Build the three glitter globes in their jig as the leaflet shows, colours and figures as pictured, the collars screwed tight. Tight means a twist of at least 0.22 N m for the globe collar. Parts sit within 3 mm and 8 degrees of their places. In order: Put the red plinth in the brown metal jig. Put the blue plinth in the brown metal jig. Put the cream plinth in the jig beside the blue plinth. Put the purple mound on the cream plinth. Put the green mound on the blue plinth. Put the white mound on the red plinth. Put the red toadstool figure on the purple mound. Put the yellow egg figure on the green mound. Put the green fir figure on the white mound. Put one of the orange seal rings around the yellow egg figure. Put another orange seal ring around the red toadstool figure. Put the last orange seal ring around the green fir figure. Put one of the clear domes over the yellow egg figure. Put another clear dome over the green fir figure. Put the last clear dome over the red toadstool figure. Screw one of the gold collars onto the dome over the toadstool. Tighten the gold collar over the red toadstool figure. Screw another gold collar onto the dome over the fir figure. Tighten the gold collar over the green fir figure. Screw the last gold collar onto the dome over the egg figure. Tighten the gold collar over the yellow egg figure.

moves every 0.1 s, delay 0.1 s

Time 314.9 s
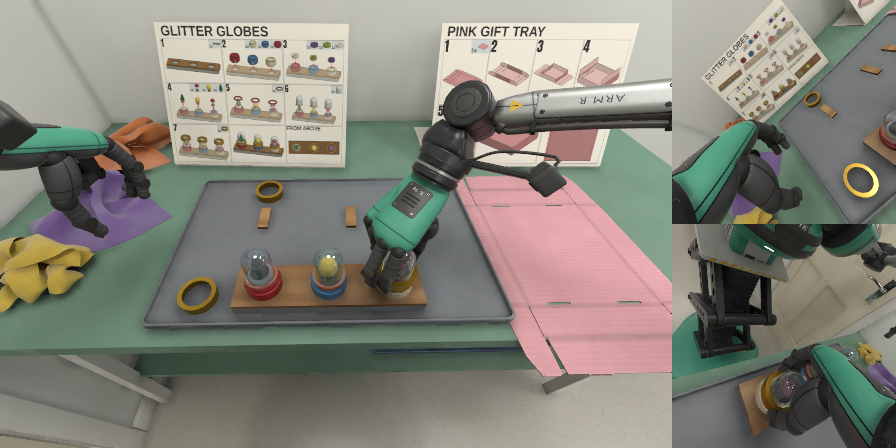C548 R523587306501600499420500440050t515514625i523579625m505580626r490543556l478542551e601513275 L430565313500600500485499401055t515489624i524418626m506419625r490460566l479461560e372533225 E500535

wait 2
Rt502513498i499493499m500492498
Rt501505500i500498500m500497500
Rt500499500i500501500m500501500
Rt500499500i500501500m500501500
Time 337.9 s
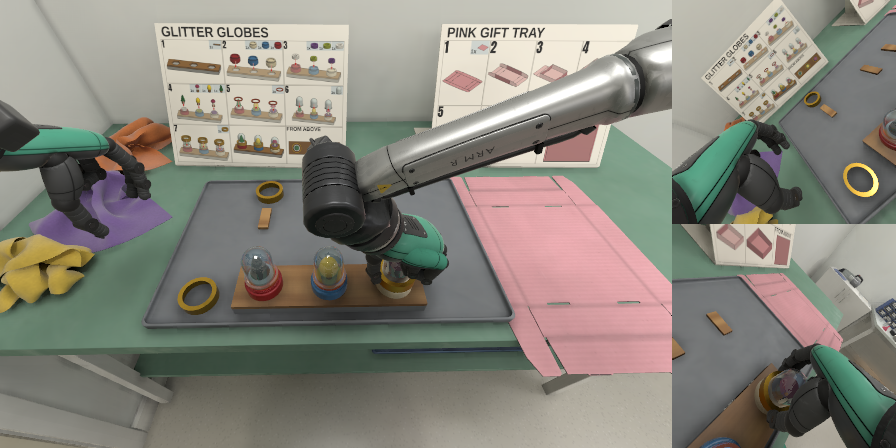C548 R523588306500600502598500520050t514514624i523579625m507578626r490542557l478542551e573507287 L430565314500600500485500401055t515489624i524418626m506419625r490460566l479461560e372533226 E500535

R500501500499557501500e495512506
R500501501499557500500
R500500501500557500500
R500500501500557501500
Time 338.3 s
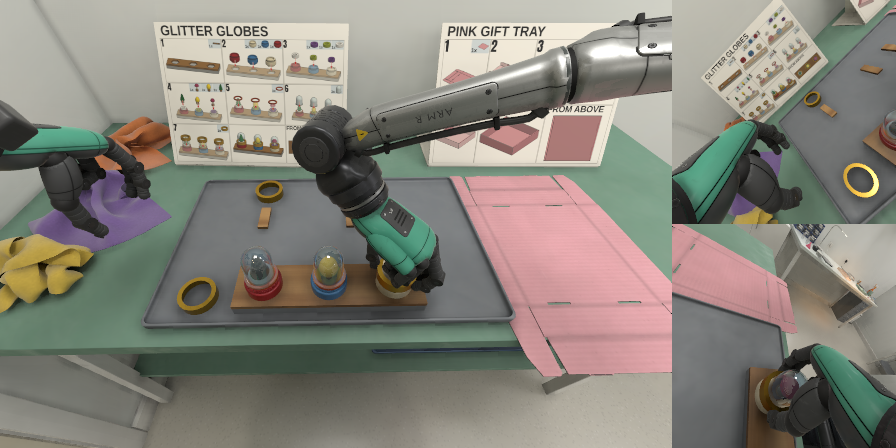C548 R523587306501600501583500444050t514514624i523579625m507578625r490542556l478542551e570511289 L430565313500600499485499401055t515489624i524418626m506419625r490460566l479461560e372533225 E500535

R500501501500557501500
R500501501500558501500
R501501501500558501500t504520497m499489497r500501499
R501500501500552501500
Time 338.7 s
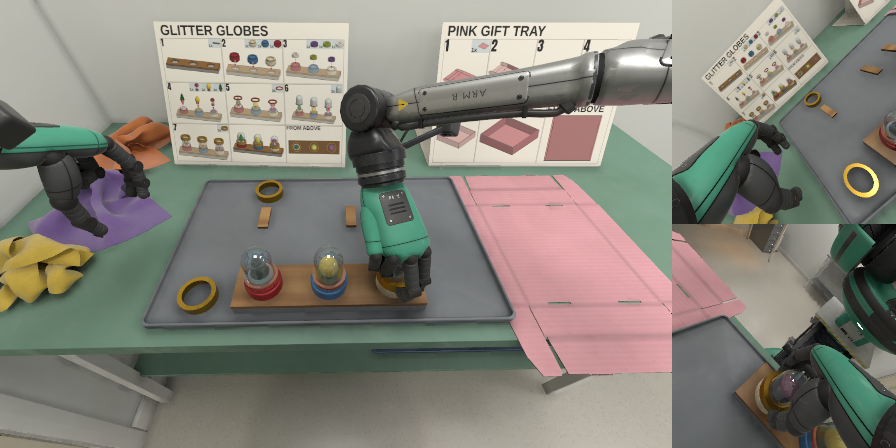C548 R522587306501600501518500402050t513514624i523579625m507579626r490542556l478542551e579515288 L430564313500600500485500401055t515489624i524418626m506419625r490460566l479461560e372533225 E500535

R501500501500541501500
R501500501500533501500
R501500501501529501500
R501500501501529501500
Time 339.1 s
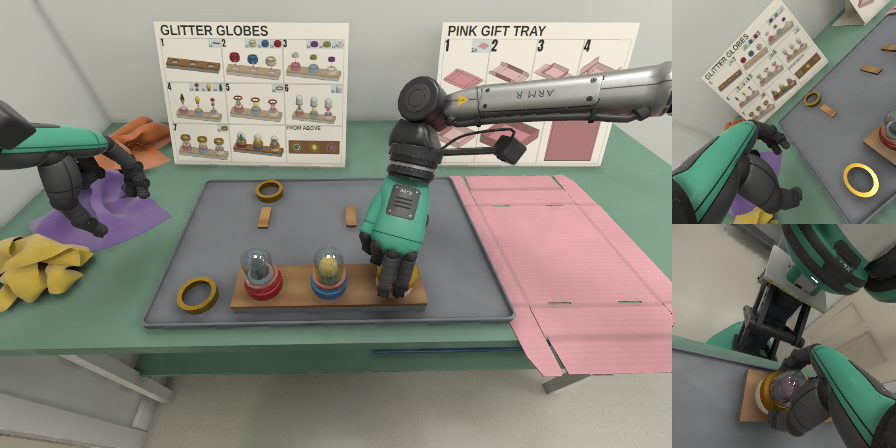C548 R522587306501600499459500409050t513514624i524579625m506579625r490543556l478542551e591516283 L430564313500600500485499401055t515489624i524418626m506419625r490460566l479461560e372533225 E500535

R500500501501529501500t507519497i499491499
R500500501500530500500e520495484
R501500501500530500500t511519497
R501500500500524501500
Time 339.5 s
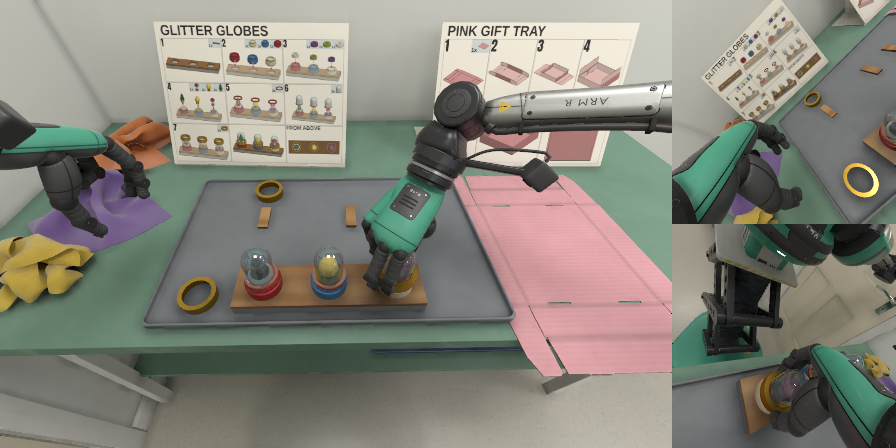C548 R522587306501600500428500431049t509515624i525579625m506579625r490543556l478542551e599515277 L430565313500600499485499401055t515489624i524418626m506419625r490460566l479461560e372533225 E500535

R501500500501513501500t514519497m499488497
hold
Rt517519497
hold
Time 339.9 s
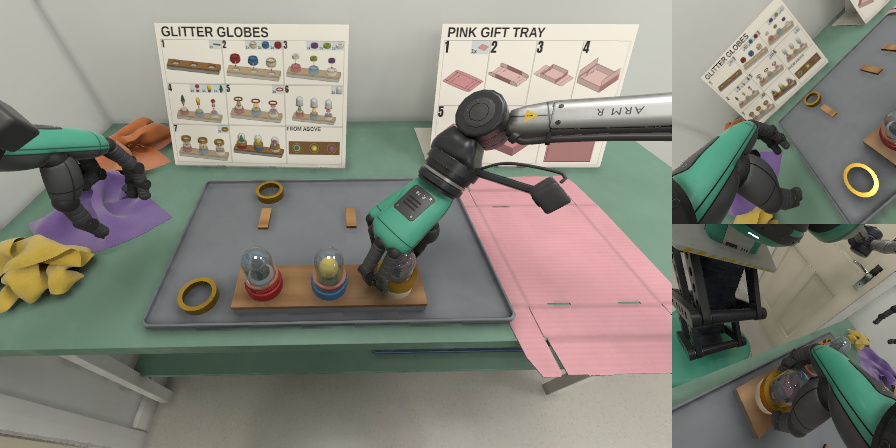C548 R522588306500600500416500447049t508515624i525579625m506579625r490543556l478542551e603515274 L430565313500600499485499401055t515489624i524418626m506419625r490460566l479461560e372533225 E500535

Rt512515499i498493499m499491498 Lt500502500i500497500m500497500
R501500500500503500500t504505500i499498500m500497500 Lt500508500i500491500m500491500
Rt499500500i500501500m500501500 Lt500509500i500490500m500490500
Rt500499500i500501500m500501500
